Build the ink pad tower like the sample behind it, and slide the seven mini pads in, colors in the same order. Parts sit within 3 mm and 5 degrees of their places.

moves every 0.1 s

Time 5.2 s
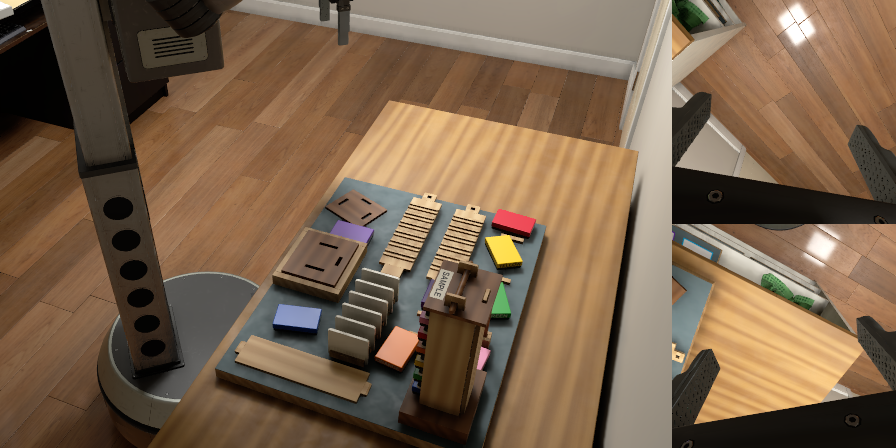C540 R500661595500600500471500596110e519562546 L513647698500600500471500596110e451564714

L501500499 B500500437
B500500432
R500500499 B500500426
B500500423
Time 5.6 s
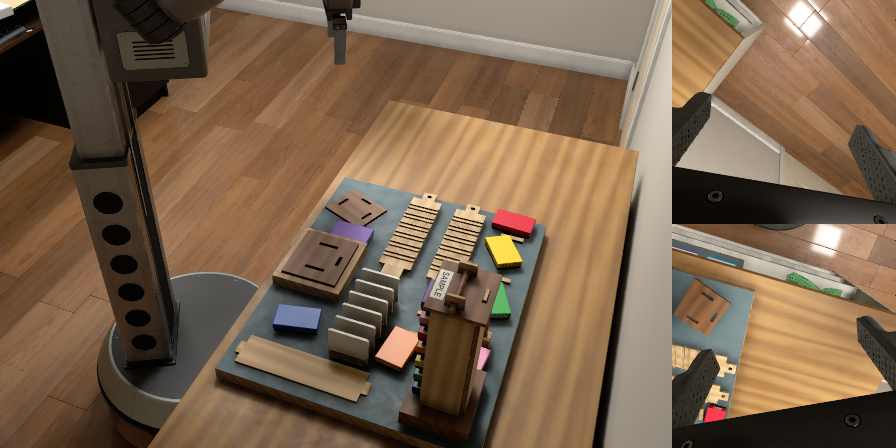C540 R501662575500600500492500600110e509562523 L535648673500600500492500600110e477564702

L499499498 B500500421
B500500419
B500500417
B500500417
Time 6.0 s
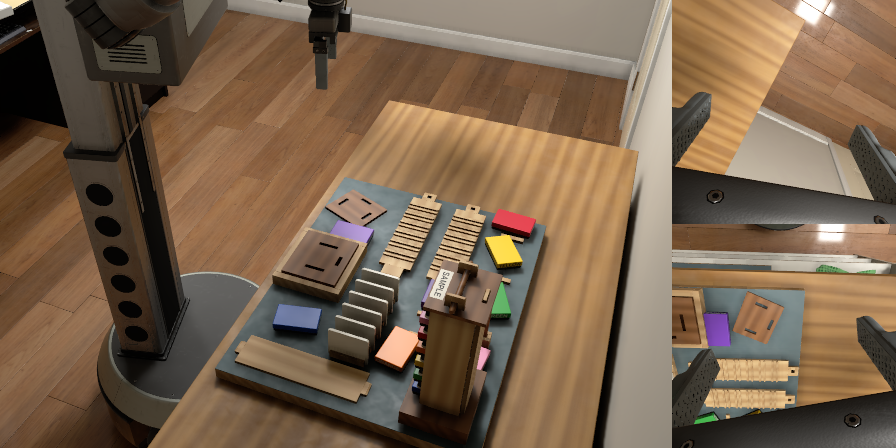C540 R496662551500600500517500599110e491562499 L553648637500600500516500599110e504564680

B500500417
B500500416
B500500418
R499500499 B500500421
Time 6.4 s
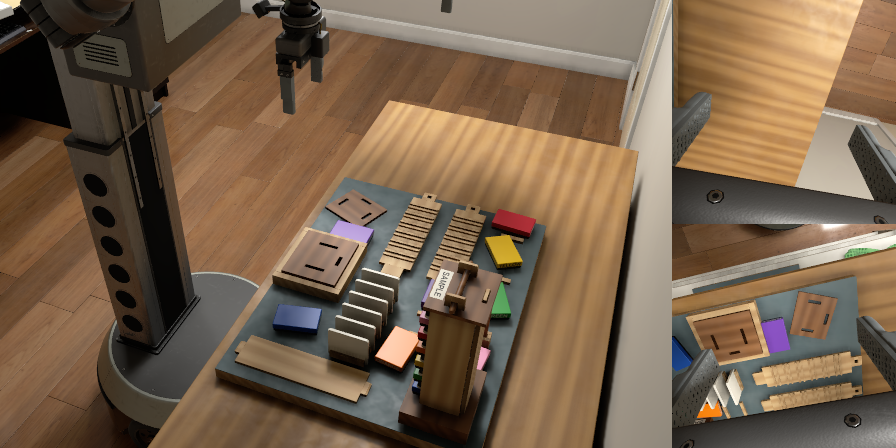C540 R485662529500600500540500591110e468562480 L562647599500600500540500592110e525564653

B500500423
B500500427
B500500431
B500500435
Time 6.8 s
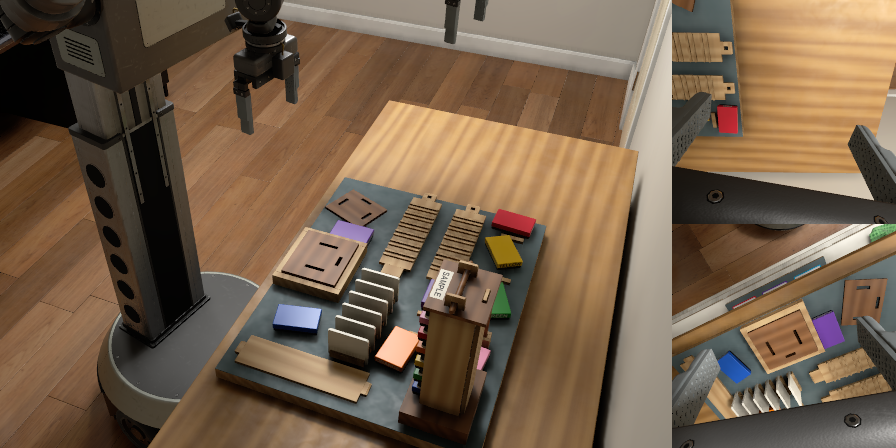C540 R471662513500600500559500580110e443562469 L562648564500600500559500581110e537564624

B500500441
B500500446
B500500453
L500500502 B500500459
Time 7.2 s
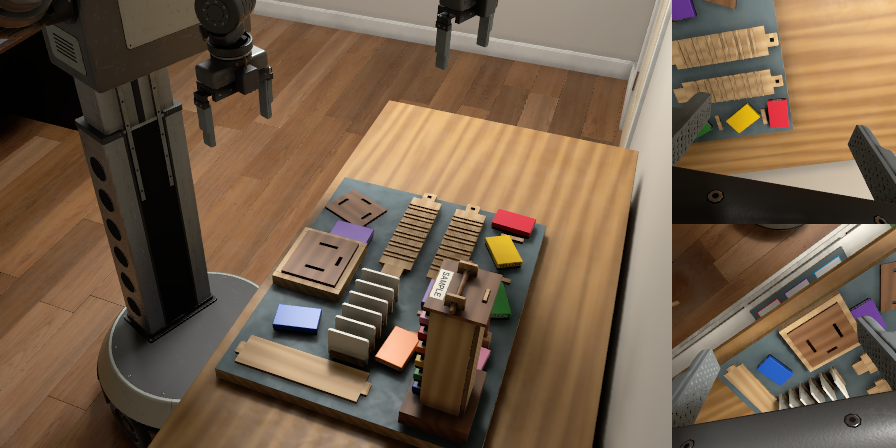C540 R459662503500600500571500570110e424562464 L557647540500600500571500570110e542564601

R501500501 B500500467
B500500474
L501500501 B500500481
B500500489
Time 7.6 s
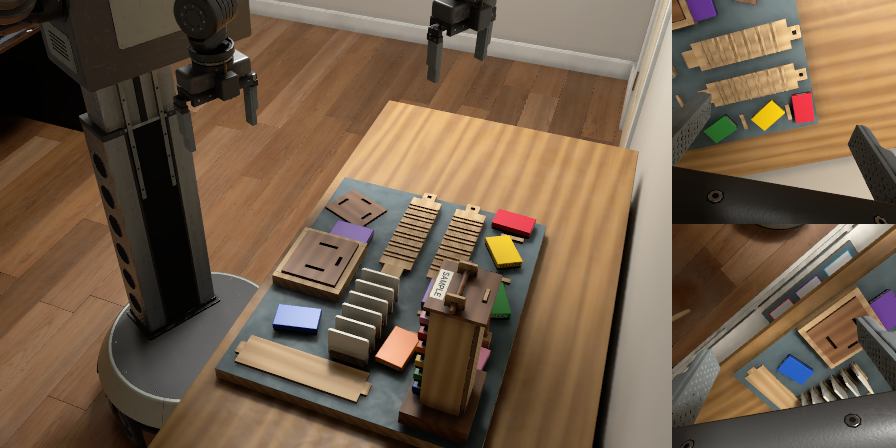C540 R454662500500600500576500565110e414563463 L553647529500600500576500565110e543564590

R501499501 L501500502
hold
hold
hold
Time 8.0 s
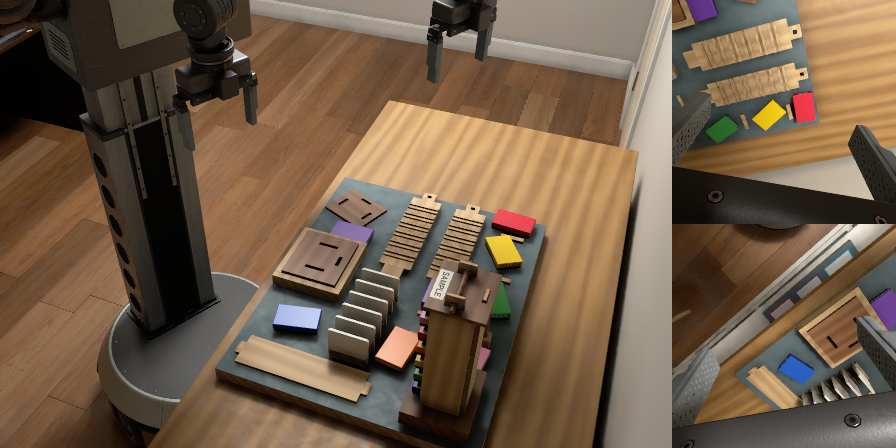C540 R454662500500600500576500565110e413562463 L553648529500600500576500565110e544564589

R499500500 L499499499
hold
hold
hold
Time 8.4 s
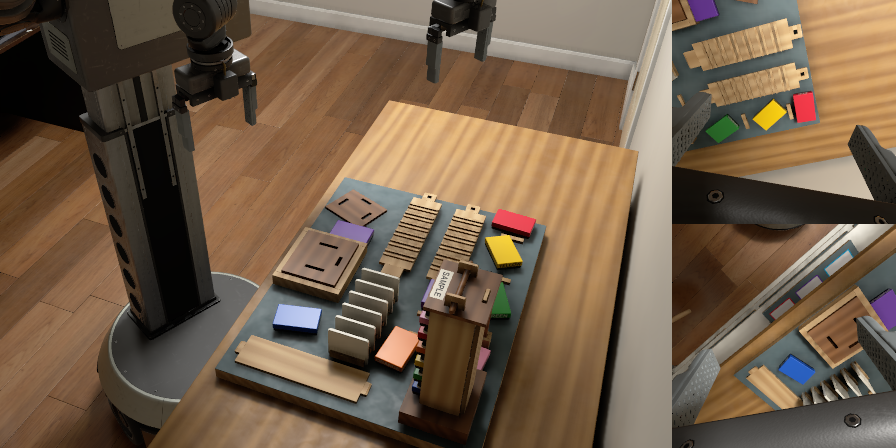C540 R453662500500600500576500565110e413562463 L553647529500600500576500565110e543564589

R500500500500501500461
R501502497500503500500
R503506494500507499500
R506511488500514498500
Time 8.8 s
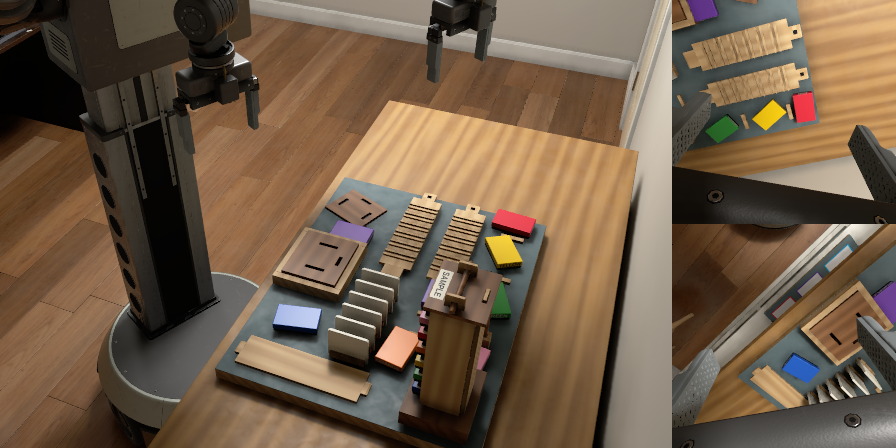C540 R454663498501600500581499559110e413564462 L553647529500600500576500565110e543564589

R509515482500520498500
R511520476500526497500
R514523472500531496500
R515525470500533496500
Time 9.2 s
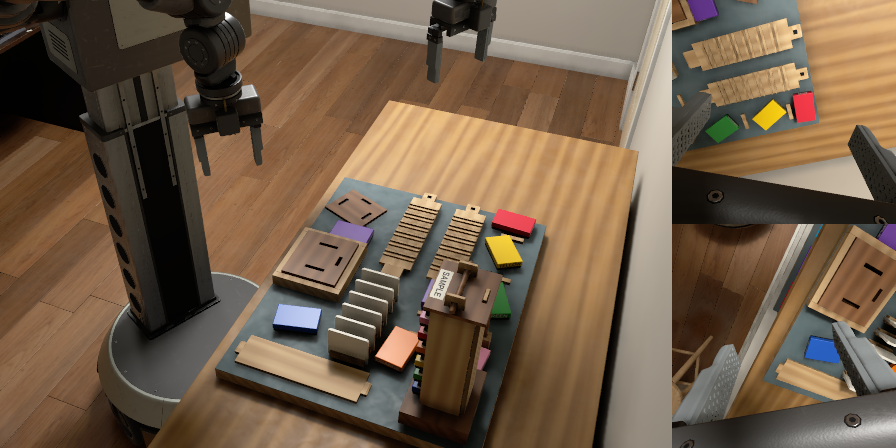C540 R460672488505600499597496523071e413572457 L553647529500600500576500565110e543564589

R515525469501534496500
R515524469502534495500e497524487
R515524469502534495500
R515524469502533495500
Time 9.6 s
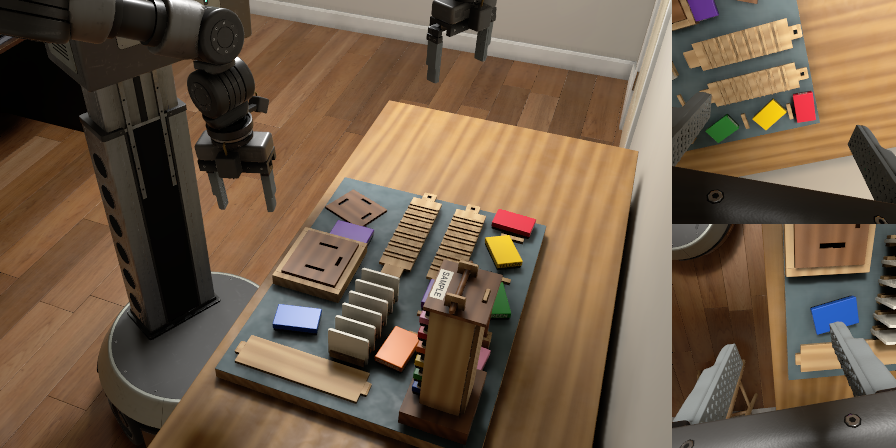C540 R466682475510599498596490474071e412582451 L553647529500600500576500565110e543564589

R515524469502533495500
R515524469502534495500
R515525469503534496500
R515525469503533495500
